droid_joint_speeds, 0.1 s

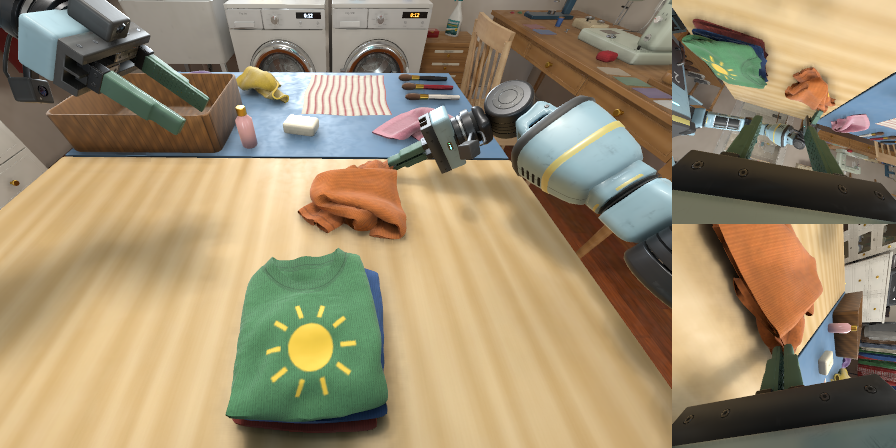R joints 110 27 -66 53 120 -70 -160, 699 -113 842, 8 82 -57, 4 57 82, 3. L joints 134 51 -78 86 -43 81 -48, 547 186 1023, -8 -76 -64, 100 -2 -9, 59. Torso joints 274. Base. Camera 232 1 1173, 67 1 -75, 2 -100 0

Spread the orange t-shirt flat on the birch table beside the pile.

[0.14, 0.03, 0.00, 0.07, -0.05, -0.11, 0.24, 1.00, 0.00, 0.00, 0.00, -0.01, 0.00, 0.00, 0.00, 0.46, 0.000, 0.000, 0.000, 0.00]
